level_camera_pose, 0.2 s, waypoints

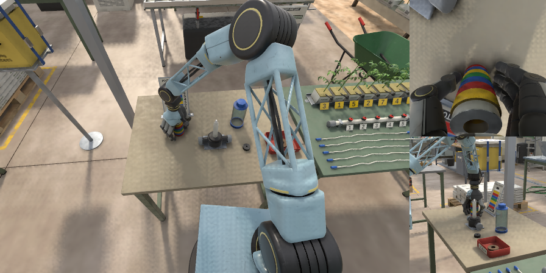R -148 804 612, -1 100 -1, -78 -1 -63, 73, tips 0 -49 176, 30 46 178, 0 47 178, -30 47 178. Camera 827, 0 82 58, 100 0 0
R463701403499600499422499437073t500500500i500500500m500500500r500500500

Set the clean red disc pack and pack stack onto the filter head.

R463702403499600498423498437068t500504500i500496500m500496500r500496500
